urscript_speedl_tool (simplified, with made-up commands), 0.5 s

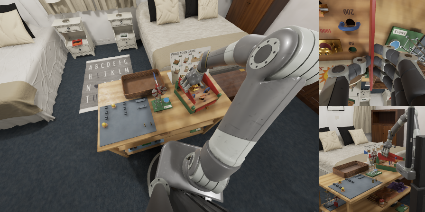R 214 632 566, -21 96 16, -88 -12 -45, 0, tips 0 -12 176, 30 10 178, 0 11 178, -30 12 178. Camera 837, 0 85 53, 100 0 0

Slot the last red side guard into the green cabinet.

speedl(in_tool([0.019, -0.010, 0.079, 0.00, 0.00, 0.00]), a=5)
rq_move(255)
set_thumb([0.000, 0.000, 0.000])
set_index([0.000, 0.000, 0.000])
set_middle([0.000, 0.000, 0.000])
set_ring([0.000, 0.000, 0.000])
